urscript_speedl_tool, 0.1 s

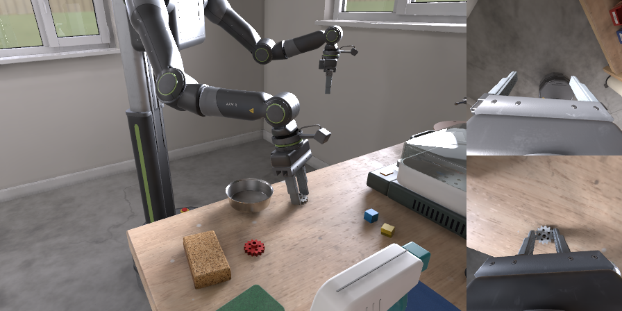R 144 414 654, 22 97 -15, -57 0 -82, 37. L 391 333 1358, 0 100 0, -29 0 -96, 110. Camera 431, -1 42 91, 100 3 0

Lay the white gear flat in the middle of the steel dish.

speedl(in_tool([0.011, 0.007, -0.033, 0.00, 0.00, 0.00]), a=5) # right
rq_move(192) # right
speedl(in_tool([0.000, 0.000, 0.000, 0.00, 0.00, 0.00]), a=5) # left
rq_move(0) # left
